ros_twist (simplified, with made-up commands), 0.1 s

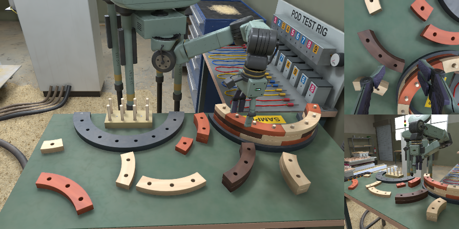R 735 38 156, -2 0 -100, -97 23 2, 68. Base. Camera 1244 -490 636, -72 38 -58, 44 90 4

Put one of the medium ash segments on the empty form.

twist: {linear: {x: 0.214, y: 0.140, z: -0.122}, angular: {x: 0.10, y: 0.03, z: 1.79}}
gripper: {position: 0.068}
cmd_vel: {linear: {x: 0.000, y: 0.000}, angular: {z: 0.00}}
